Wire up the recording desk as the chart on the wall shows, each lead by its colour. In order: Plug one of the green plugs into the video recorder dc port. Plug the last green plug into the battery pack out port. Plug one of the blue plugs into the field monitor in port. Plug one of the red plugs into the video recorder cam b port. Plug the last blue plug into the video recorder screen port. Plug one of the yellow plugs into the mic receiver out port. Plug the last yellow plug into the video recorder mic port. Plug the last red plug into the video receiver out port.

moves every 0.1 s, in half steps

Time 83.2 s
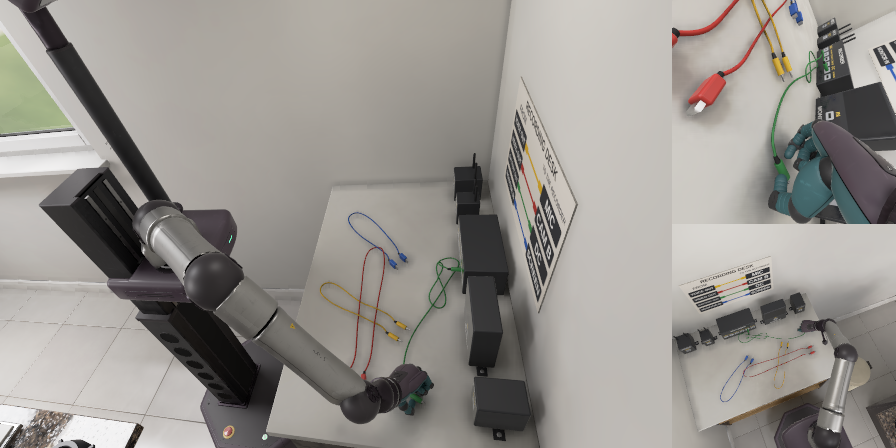C543 R509728336538591483542500591012t517528606i517566608m506543574r490540566l479539560e426617348

Rr500500501
hold
hold
hold
R499498503
R500498504
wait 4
R498488501
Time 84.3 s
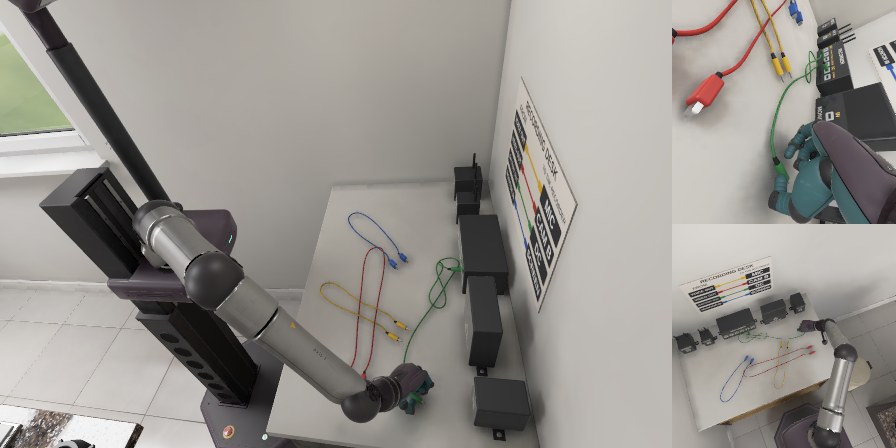C543 R509728336538591483542500591012t517528606i517566608m506543574r490540566l479539560e426617349

R498476501
R498458501
R498440501500502500500
R497416502503512501500e485432509
R497398502507524503500e477412516
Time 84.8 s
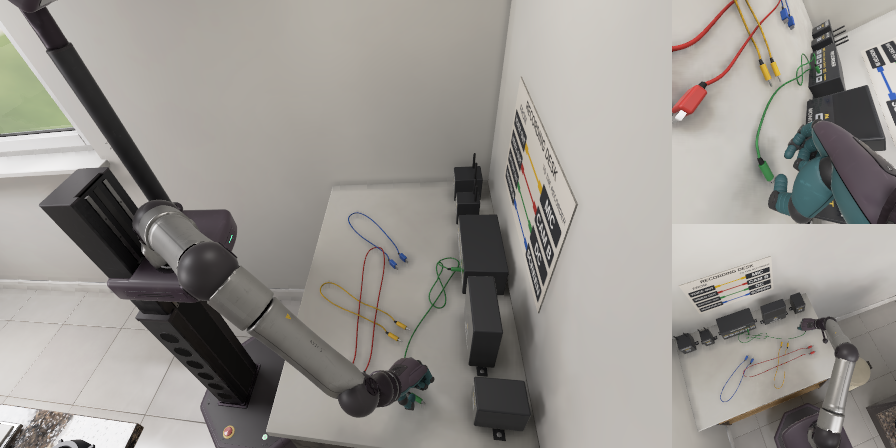C543 R509720336538591482543500590012t517528606i517566608m506543574r490540566l479539560e425610350

R495400503509536504500e476412519
R496416505511544507500e480420524
R496436505513548506500e484436524
R498450504513550506500e487446522
R497460502515550505500
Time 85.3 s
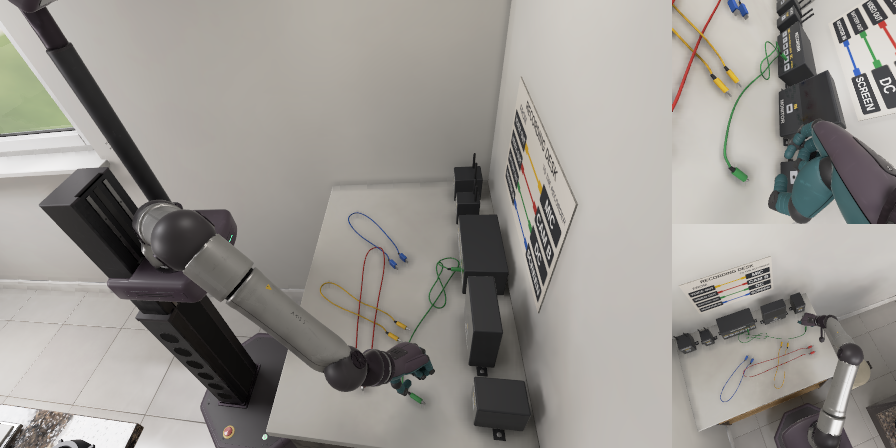C543 R508704337529593480567495574012t517528606i517566608m506543574r490540566l479539560e420595354

R497464502515552505500
R497470502515552505500
R495474503515552502500
R495476503515550502500
R494478501515550502500
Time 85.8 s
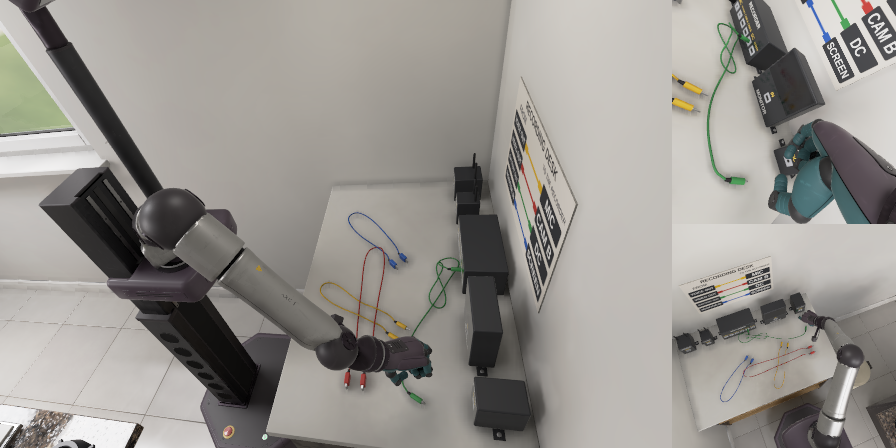C543 R507698337519596481589491545012t517528606i517566608m506543574r490540566l479539560e419587358

R494482501515550502500
R496484500515550502500
R494486501517550501500e494482513
R494486501516550500500e493484511
R494488501516550500500e491486508
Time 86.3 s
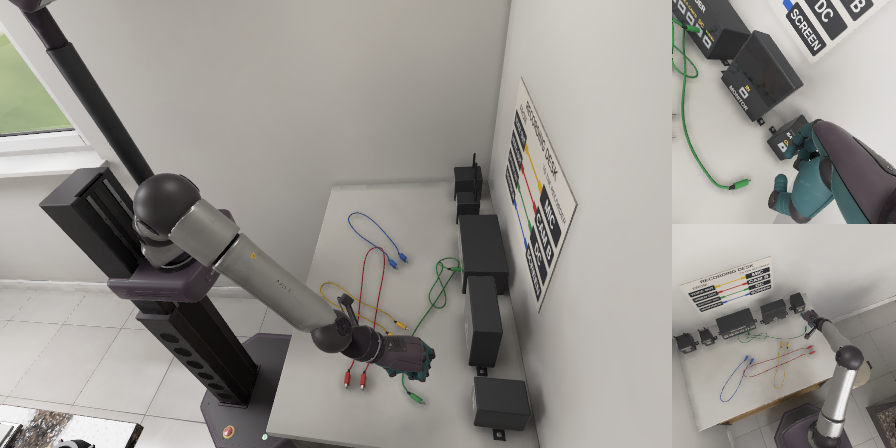C543 R506695337512598487599489511012t517528606i517566608m506543574r490540566l479539560e417582361

R494490501516552500500e491488505
R497490502514550501500e487492494
R494492501513550499500e472504470
R494494501515550498500e461516451
R493494500515552498500
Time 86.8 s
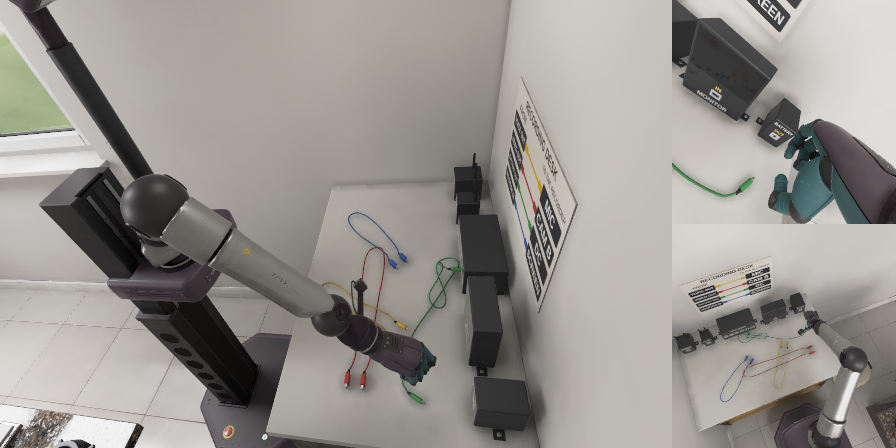C543 R506694337509599494596490475012t517528606i517566608m506543574r490540566l479539560e413582358

R491494501515552498500
R494496501514550496500
R494498501513550494500
R494500501513550494500
R492500502511552495500
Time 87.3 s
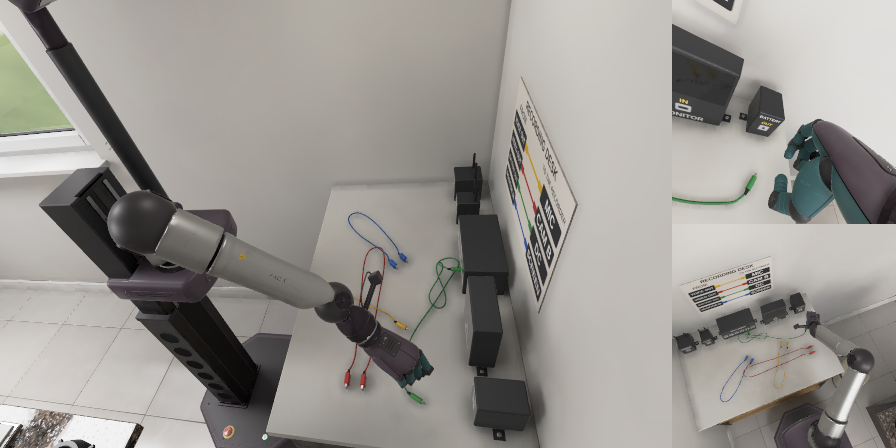C543 R505693338511599501581492442012t517528606i517566608m506543574r490540566l479539560e410584353

R492502502511552495500
R493502504511552495500
R492504502510552494500
R493506504510552494500
R492508502509552495500
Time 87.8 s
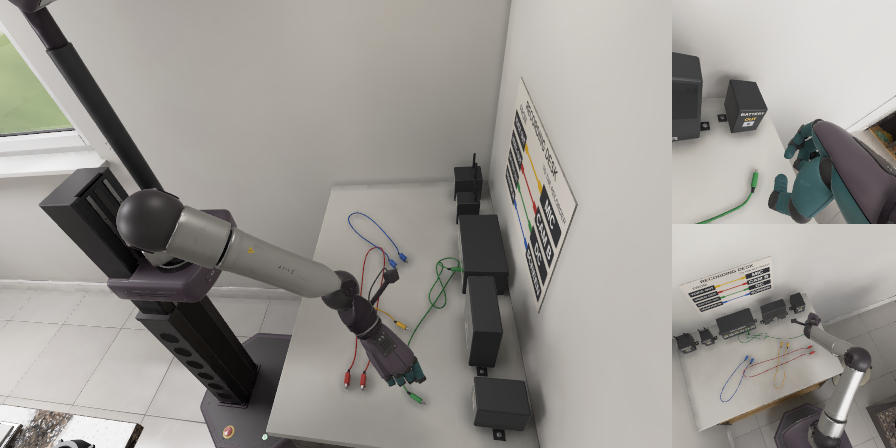C543 R504694338515599504555495417012t517528606i517566608m506543574r490540566l479539560e413585355

R492510502509552495500
R492512502507552493500e526518508
R492514502506552494500e527520507
R493514504506552494500e530522507
R493518504505552492500e532524511
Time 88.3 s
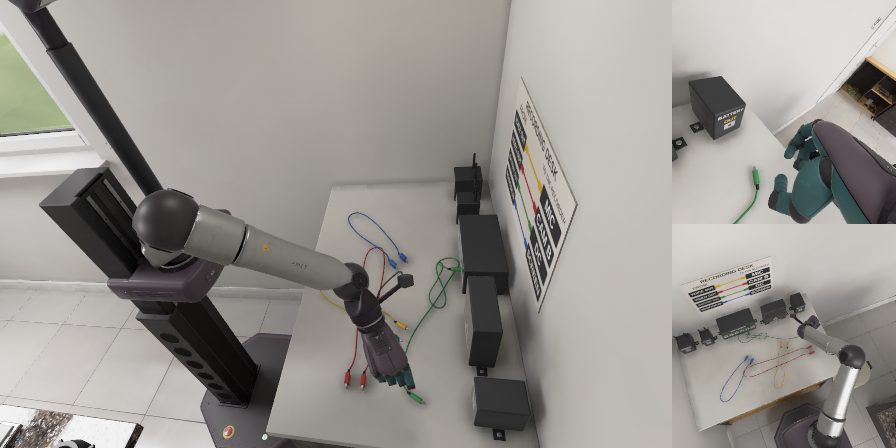C543 R503697338521598503522498402012t517528606i517566608m506543574r490540566l479539560e418588357

R493520504503552493500e535528511
R491526505503552493500
R491528505501552495500
R491536505500552493500
R494544506499552494500
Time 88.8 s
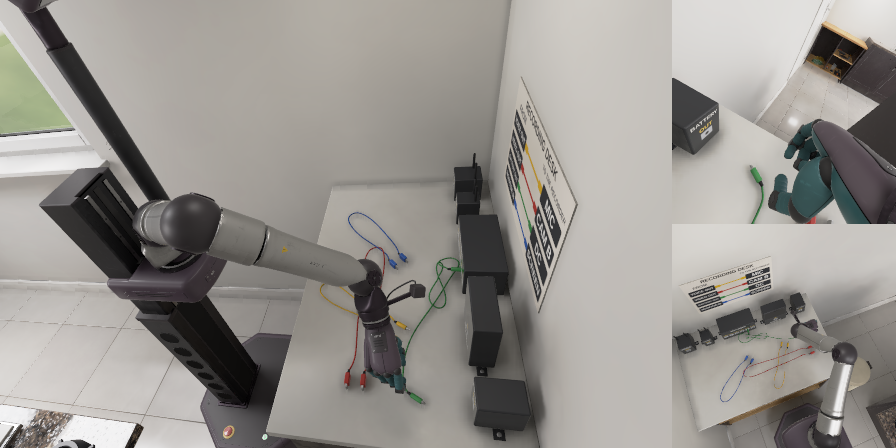C543 R502702339526597497486500401012t517528606i517566608m506543574r490540566l479539560e425593359

R493556504499550494500
R496566505497544495500e546568510
R495566503498532497500
R497558502
R497540502499510498500
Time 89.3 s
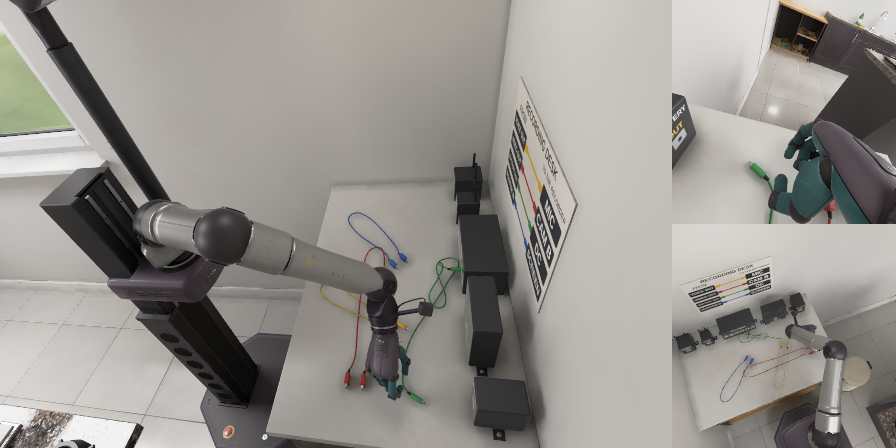C543 R501714339527596489460500408012t517528606i517566608m506543574r490540566l479539560e433605361

hold
hold
R498500501500500500500
hold
hold
R507510496500512500500
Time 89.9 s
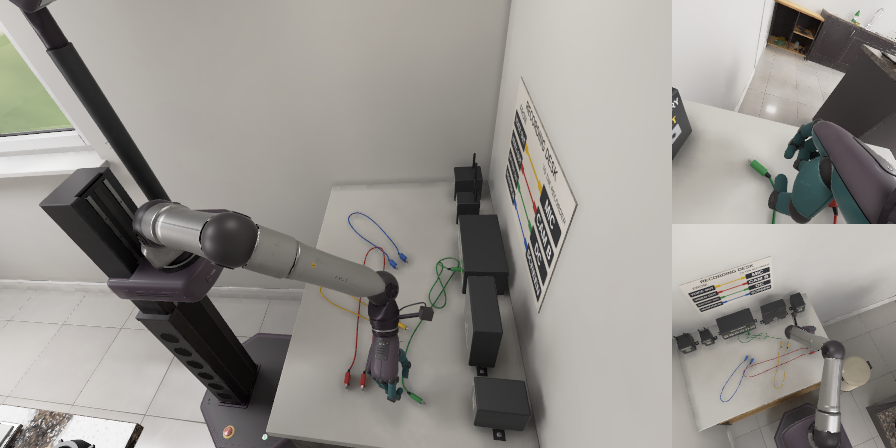C543 R501717339527596488458500409012t517528606i517566608m506543574r490540566l479539560e434607362

R517524490500526500500
R525534487500538500500
R527538486500540500500
R522540489500530500500
R515540491
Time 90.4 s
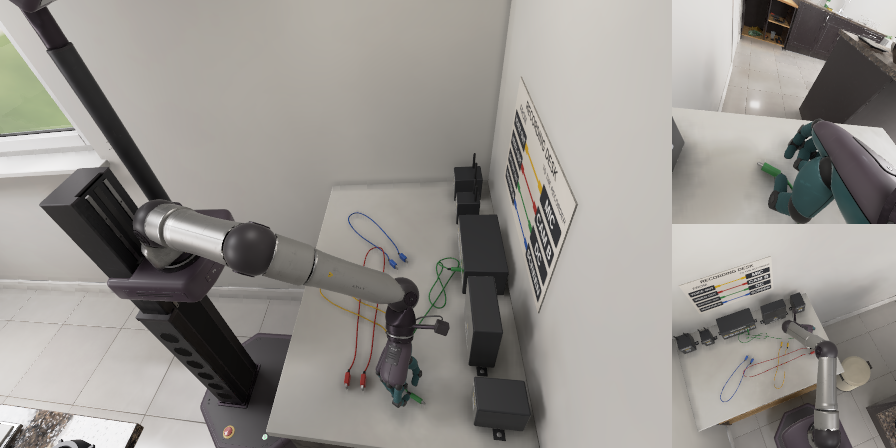C543 R505723337523596483440500420012t517528606i517566608m506543574r490540566l479539560e440618365

R507534493
R502526496
R499516498
R498510501e500518496
Re498510497
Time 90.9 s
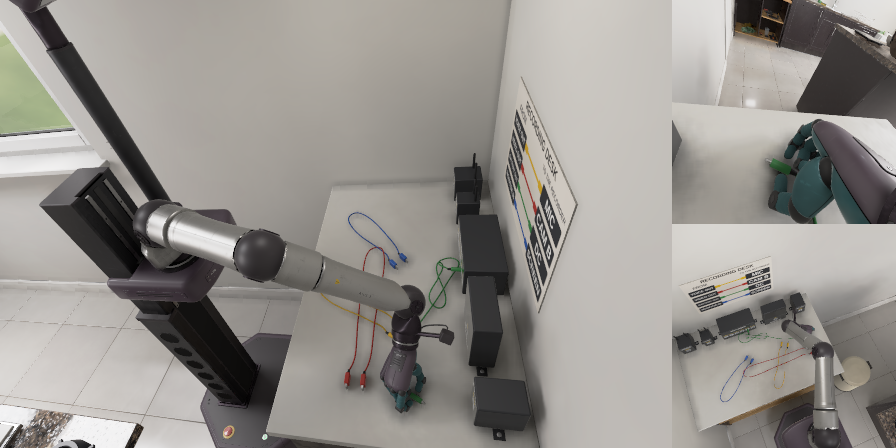C543 R507729336523596482438500422012t517528606i517566608m506543574r490540566l479539560e442624366

hold
hold
Rt500505500i501494500
hold
R497500499i501494500
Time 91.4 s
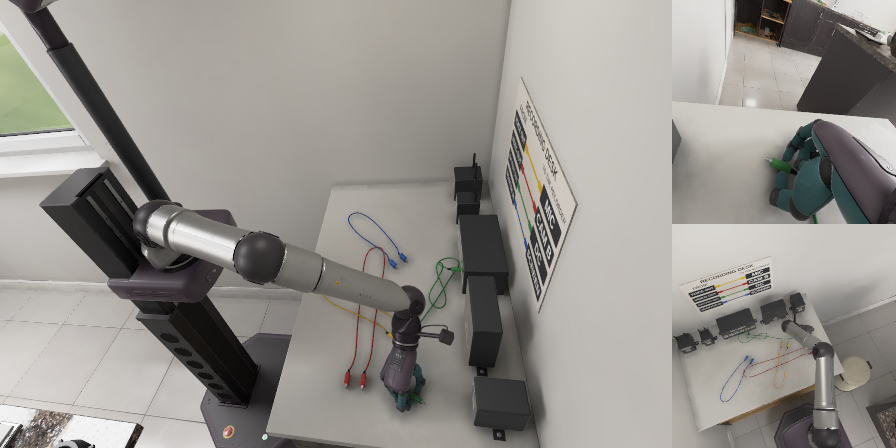C543 R507729336523596482438500422005t517532606i518561608m506543574r490540566l479539560e441625366

Rt500502500i500494500
Ri500494500
Rt500502500i501494500
Ri500499499
Rt501505497i502494496m500500499r500500499l500500499
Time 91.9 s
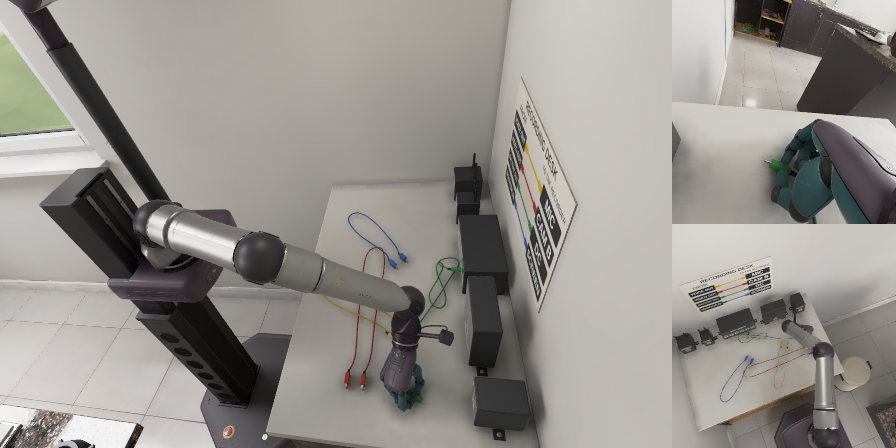C543 R507729336523596482438500422001t517534607i519556609m506543574r490540566l479539560e441625366

Rt502512492i503488491m500500497r500500497l501500497
Rt502517489i503483488
Rt502516490m500500497r500500497l501501497
Rt501516492i503484490m500500497r500500497l501500497
R498500501t500511495i502487493m500500497l500500498
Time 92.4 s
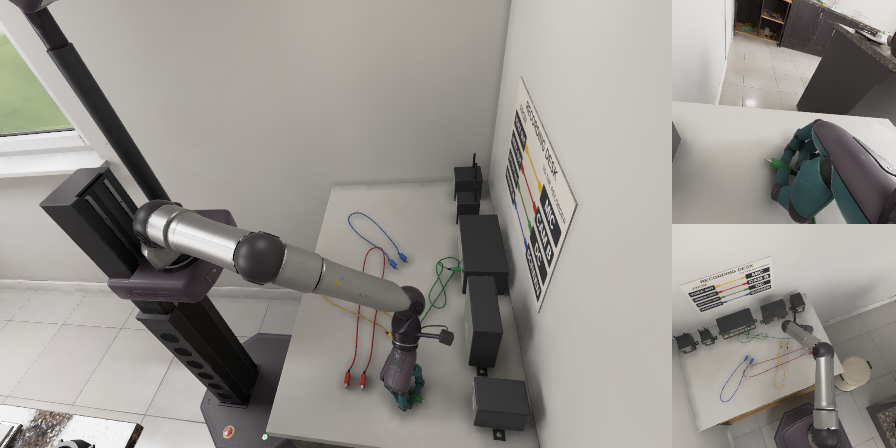C543 R507729336523596482438500422000t518535606i519555608m506543570r490540561l479540555e441625366

Rt500507496i501491495m500500497r500500497l500500498
Rm500500497l500500498
Rm500500497r500501497l500501498
Rm500500497l500501498
hold
Rm500501498r499501499l500501499
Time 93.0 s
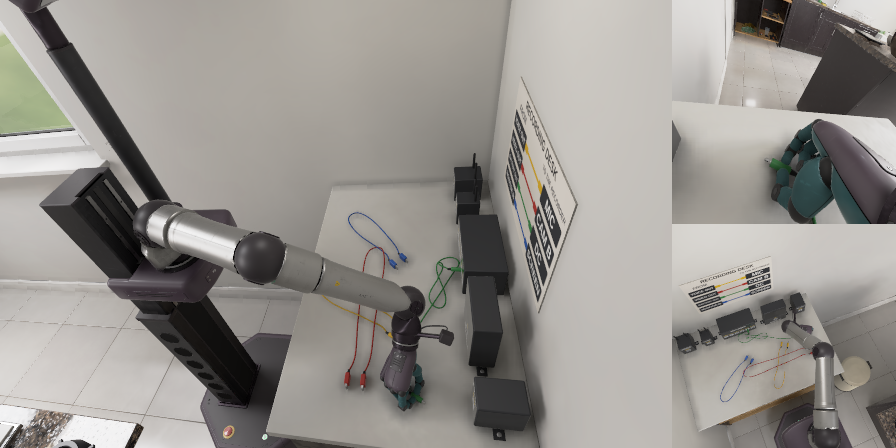C543 R507729336523596482438500422000t518535606i519555609m507544564r490541557l479541552e441625366

hold
hold
R500486500m500501499r500501499l500501499
R500470500500498500500
R503444498500494500500
R504424495501488502500
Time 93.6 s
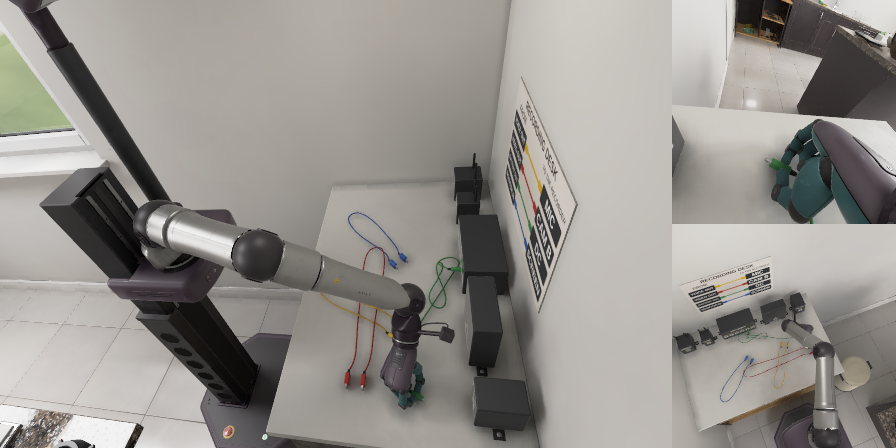C543 R507726336523596482439500421001t518535606i519555609m507545563r490542556l478542551e441622366

R514410492502478503500e478438487
R522408486503466505500e474438485
R530422484504458507500e476452484
R535444481504454510500
R542474481504454510500
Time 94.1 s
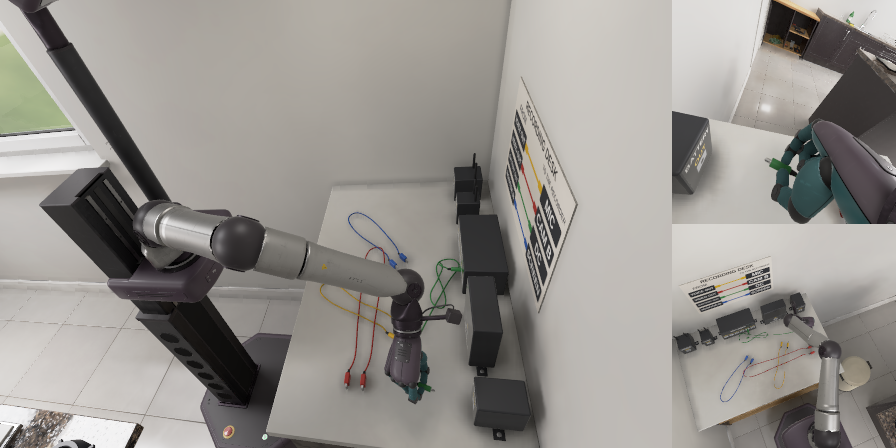C543 R512710334522597489457500410001t518535606i519555609m507545563r490542556l478542551e436611363

R550502481502456508500
R551534480501462506500
R549556484500468504500
R539562488t500509495i502489493r500501500
R529554494500488500500t501511494i503487492
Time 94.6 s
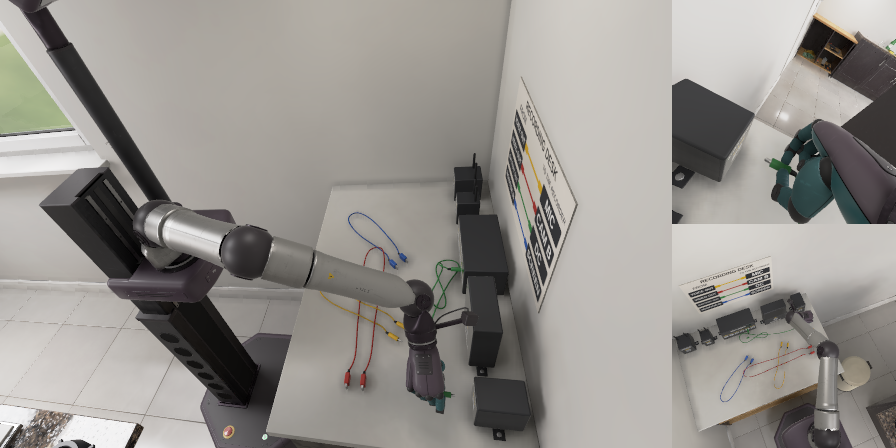C543 R522716331519598496481500402001t518535606i520555609m507545563r490543556l478542551e439619364

R517534497t501513493i502486490
Rt502514492i501485490
Rt502514492
hold
hold
